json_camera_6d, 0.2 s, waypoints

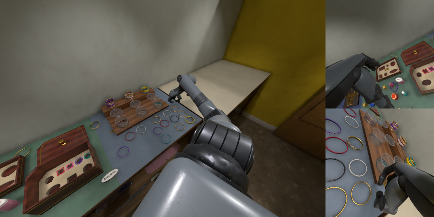R 96 -56 890, 11 62 77, -99 -2 15, 5, tips 17 31 108, 25 61 109, 6 43 75, -13 40 67. L -554 193 156, 0 73 68, 81 40 -43, 96, tips 17 13 122, 29 -106 123, 6 -107 125, -18 -107 121. Base. Head -54 43. Camera 630, 0 -73 -68
{"right": {"position": [0.096, -0.056, 0.890], "rotation": [-0.111, 0.780, -0.615, -0.988, -0.021, 0.151], "gripper": 0.005, "thumb": [0.017, 0.031, 0.108], "index": [0.025, 0.061, 0.109], "middle": [0.006, 0.043, 0.075], "ring": [-0.013, 0.040, 0.067]}, "left": {"position": [-0.554, 0.193, 0.156], "rotation": [0.588, -0.553, 0.591, 0.809, 0.401, -0.430], "gripper": 0.096, "thumb": [0.017, 0.013, 0.122], "index": [0.029, -0.106, 0.123], "middle": [0.006, -0.107, 0.125], "ring": [-0.018, -0.107, 0.121]}, "base": [0.000, 0.000, 0.000], "head": [-0.942, 0.752]}

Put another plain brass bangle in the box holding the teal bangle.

{"right": {"position": [0.127, -0.036, 0.899], "rotation": [-0.187, 0.708, -0.681, -0.982, -0.111, 0.154], "gripper": 0.005, "thumb": [0.017, 0.031, 0.108], "index": [0.025, 0.061, 0.109], "middle": [0.006, 0.043, 0.075], "ring": [-0.013, 0.040, 0.066]}, "left": {"position": [-0.554, 0.193, 0.156], "rotation": [0.588, -0.552, 0.591, 0.809, 0.402, -0.430], "gripper": 0.096, "thumb": [0.017, 0.013, 0.122], "index": [0.029, -0.106, 0.123], "middle": [0.006, -0.107, 0.125], "ring": [-0.018, -0.107, 0.121]}, "base": [0.000, 0.000, 0.000], "head": [-0.942, 0.752]}
